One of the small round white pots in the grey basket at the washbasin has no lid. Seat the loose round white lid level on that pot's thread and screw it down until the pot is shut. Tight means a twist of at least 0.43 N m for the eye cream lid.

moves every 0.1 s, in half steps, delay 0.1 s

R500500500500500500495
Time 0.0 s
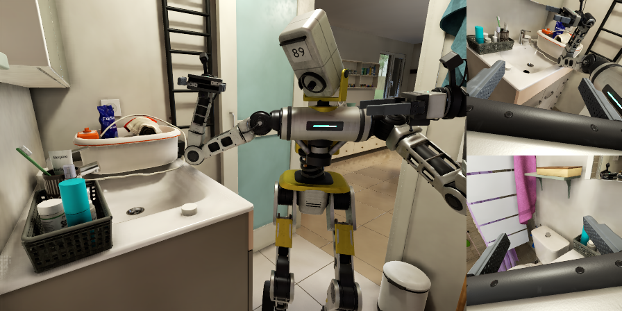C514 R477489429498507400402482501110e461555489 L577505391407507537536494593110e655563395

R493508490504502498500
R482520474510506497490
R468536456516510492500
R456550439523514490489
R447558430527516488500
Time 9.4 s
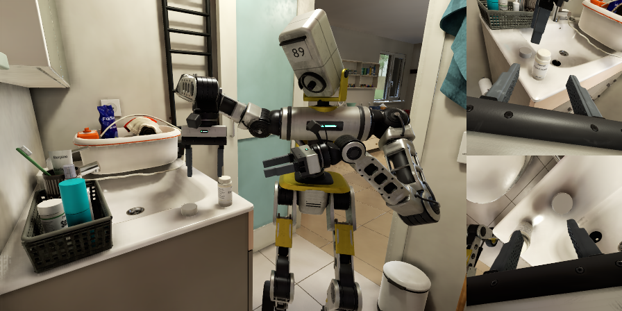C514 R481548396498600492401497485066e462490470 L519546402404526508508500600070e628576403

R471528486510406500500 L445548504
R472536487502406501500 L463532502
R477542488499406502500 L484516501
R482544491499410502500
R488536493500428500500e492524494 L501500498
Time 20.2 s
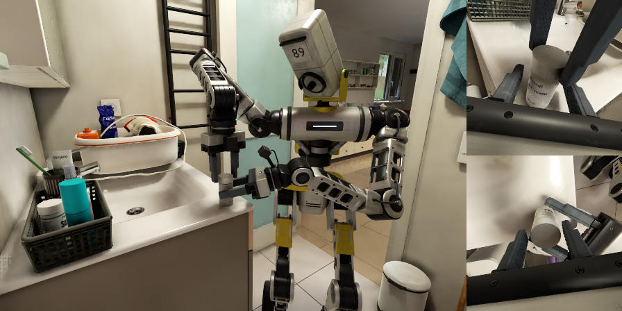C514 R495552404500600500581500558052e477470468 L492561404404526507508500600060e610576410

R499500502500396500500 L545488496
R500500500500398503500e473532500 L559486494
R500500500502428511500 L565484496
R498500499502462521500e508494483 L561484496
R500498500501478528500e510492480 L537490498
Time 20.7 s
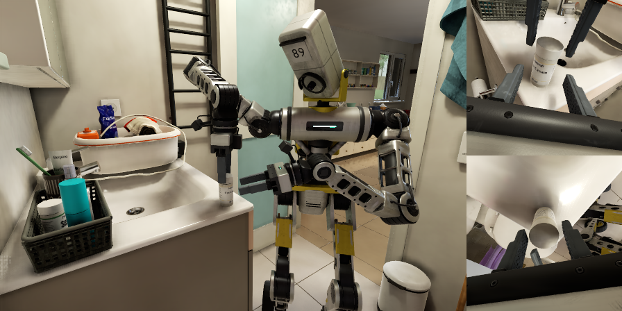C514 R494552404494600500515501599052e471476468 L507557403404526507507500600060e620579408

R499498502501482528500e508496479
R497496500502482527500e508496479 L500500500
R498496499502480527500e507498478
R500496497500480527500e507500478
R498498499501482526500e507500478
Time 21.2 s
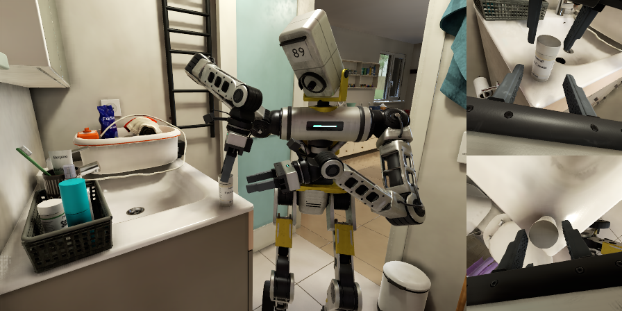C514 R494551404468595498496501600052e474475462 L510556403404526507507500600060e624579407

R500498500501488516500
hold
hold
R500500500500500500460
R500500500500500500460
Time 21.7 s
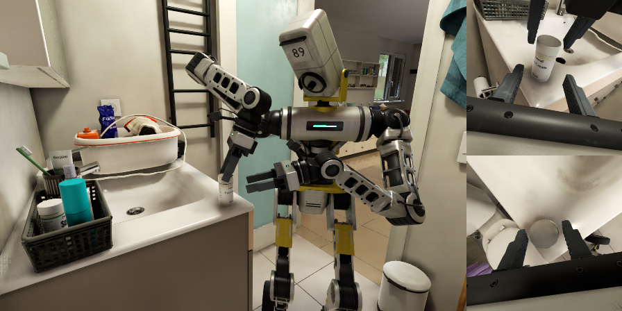C514 R494551404460591495489500599050e475475459 L510556403404526507507500600060e624579407

R500500500500500500460
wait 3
R494482495500494500500e486512509 L511492498501500496500
R484462491500486500500e480514523 L525484496500500490500
R469454484500476500500e478514533 L540472497499500484500
R457452478500468500500 L552464497498500479500
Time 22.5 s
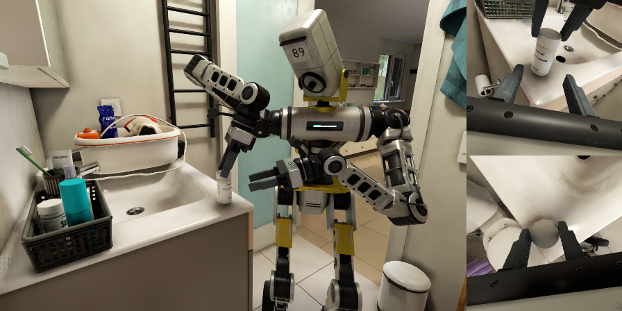C514 R493547403460591493483500599041e473476461 L512554402405530507507500600060e625578405

R452466474500466500500 L558460496497500478500
R449480472500466500500 L555462496497500478500
R444486471499464502500 L545470496499500482500
R443486470499464502500 L530478497500500487500
R443488470500464500500 L516490499
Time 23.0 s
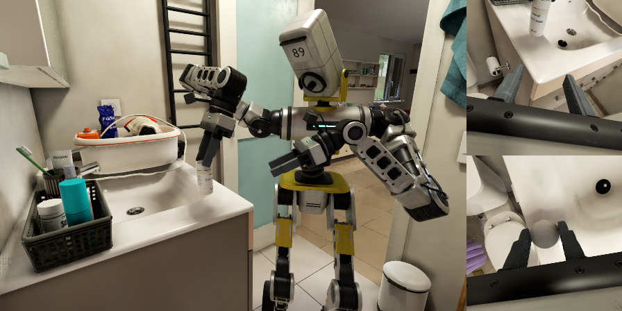C514 R479539395464592481453500588041e466483470 L527545401412547506507500600060e628567395

R443488470500464500500
R443488470499464502500 L500500500
R444488471499464502500
R444488471500464500500
R443486470500464500500
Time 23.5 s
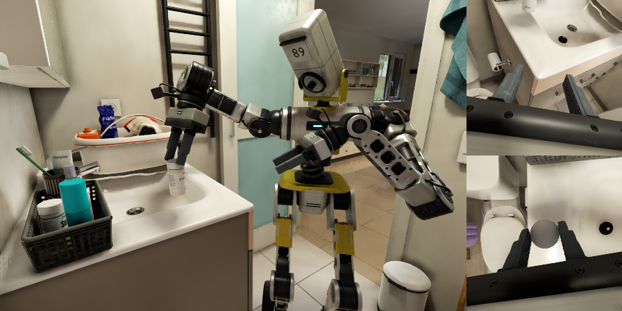C514 R463535387473591470426500567041e461490474 L529543401413550506507500600060e629565394

R444488471499464502500
R444488471499466502500
R446488472500466500500
R447488470500464500500
R444490468499464502500
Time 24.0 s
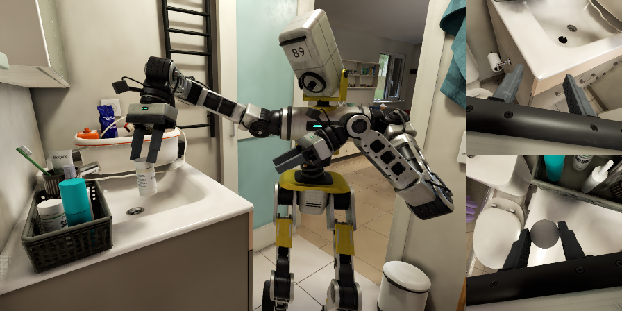C514 R448532379485592463408501540041e460493471 L529543401413550506507500600060e629565394

R439492464499466502500
R447496468499474502500
R461498476499482502500
R480498487499490502500
hold
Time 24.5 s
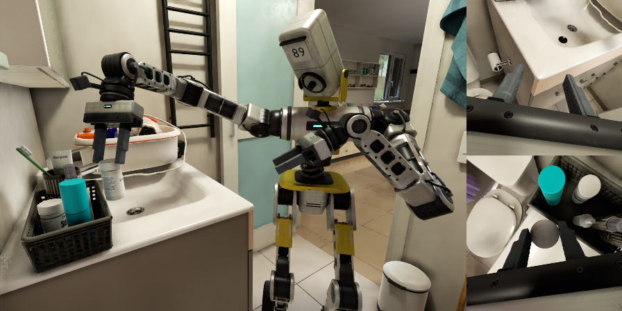C514 R434530371495591460401501514041e462493459 L529543401413550506507500600060e629565394

hold
hold
R488500493
R472500484
R462502477 L500500500501500498500
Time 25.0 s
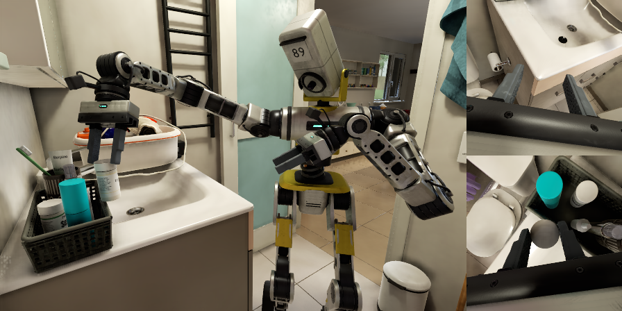C514 R432530370495591459401500512041e463493457 L529543401413550506507500600060e629565394

R455504474
R460514477
R476538485
R489554494
R496558499
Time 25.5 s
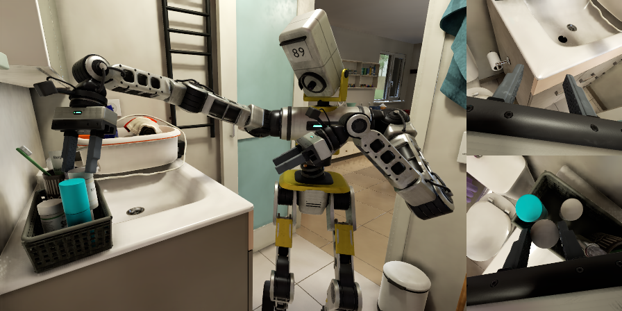C514 R423535364495591460401500512041e468498443 L529543401414550506507500600060e628565394

R499554502
R500544500
R500532500
R500522500
R500514503500500500510
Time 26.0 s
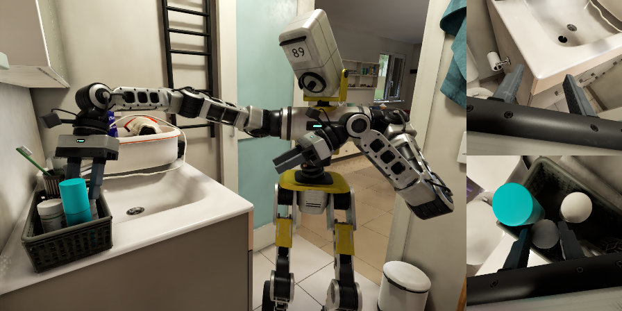C514 R422548364495591459401500512041e464502446 L529543401414550506507500600060e628565394

R502504501500500500505
R500500500
hold
hold
hold
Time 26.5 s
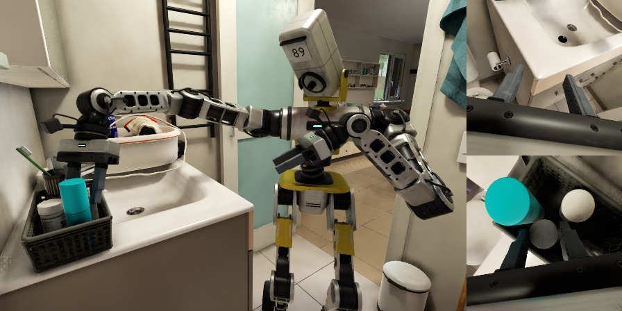C514 R422550364495591459401500512046e464503447 L529543401414550506507500600060e628565394

R500484500
R502466501
R506446505 L500500500
R511438508
R524446515494502501500
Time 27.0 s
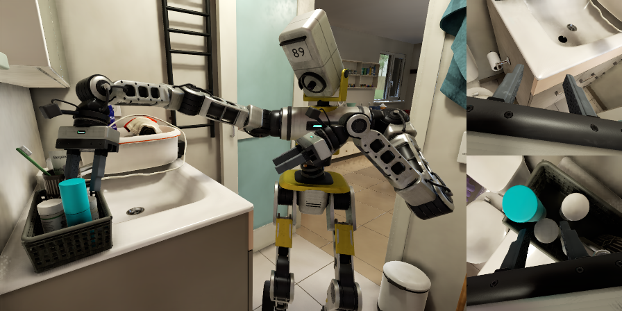C514 R423541364495591459401500512046e465500447 L529543401414550506507500600060e628565394

R539462522486504502500
R545470526482506504512
R551474528479506504500
R562478531475508504519
R568480536469510504500e474548598
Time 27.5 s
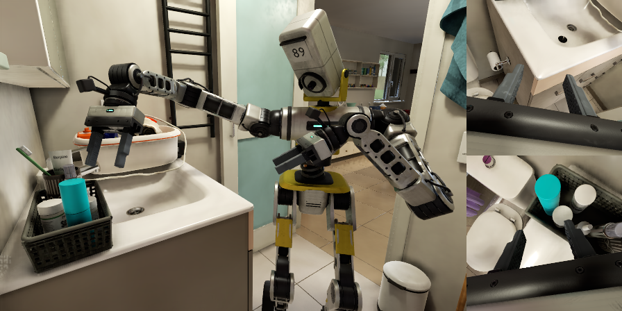C514 R434531371490584446402499517071e460495467 L529543401414550506507500600060e628565394

R574482538468510506507e477570588
R566484532474508505500e484568561
R549488524480506503500
R526492515489504502500
hold
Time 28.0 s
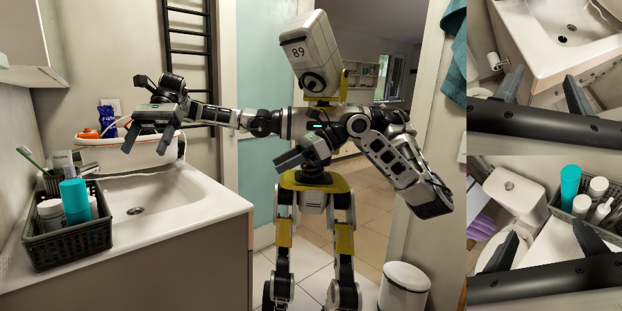C514 R450527379481567428403500525080e455511487 L529543401414550506507500600060e628565394

hold
hold
hold
hold
hold
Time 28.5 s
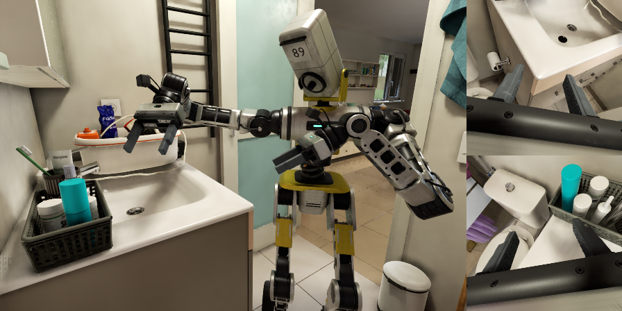C514 R451526380481567428403500526080e455512488 L529543401414550506507500600060e628565394

hold
hold
hold
hold
hold
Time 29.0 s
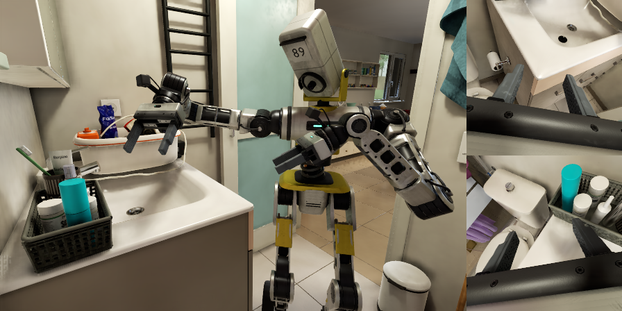C514 R451527380481567428403500526080e455512488 L529543401414550506507500600060e628565394

done
